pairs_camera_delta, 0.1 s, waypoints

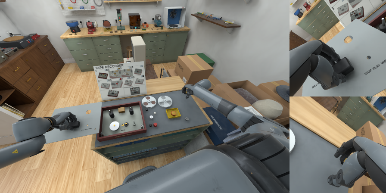R 358 -18 851, -1 67 74, -9 -74 67, 50, tips 17 13 124, 27 80 125, 6 81 125, -13 40 66. L -428 166 571, 0 67 75, 19 73 -65, 29, tips 17 -23 123, 26 -69 125, 6 -69 124, -15 -69 121. Base. Head -19 49. Camera 694, 0 -66 -75

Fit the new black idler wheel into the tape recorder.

R: position x=+39 y=-35 z=+40 rotation rx=+0.6 ry=+16.9 rz=+17.9 grip=+1 thumb thumb_x=+0 thumb_y=+1 thumb_z=+0 index index_x=+0 index_y=+0 index_z=+0 middle middle_x=+0 middle_y=-1 middle_z=+0 ring ring_x=+0 ring_y=+0 ring_z=-1 | L: position x=+0 y=-2 z=-2 rotation rx=+0.1 ry=+0.2 rz=-0.1 grip=-15 thumb thumb_x=+7 thumb_y=-50 thumb_z=-26 index index_x=-3 index_y=+33 index_z=-14 middle middle_x=+0 middle_y=+18 middle_z=-8 ring ring_x=-1 ring_y=+8 ring_z=-2 | base forward=+0 left=+0 turn_left=+0.0 | head pan=+0.4 tilt=+0.2
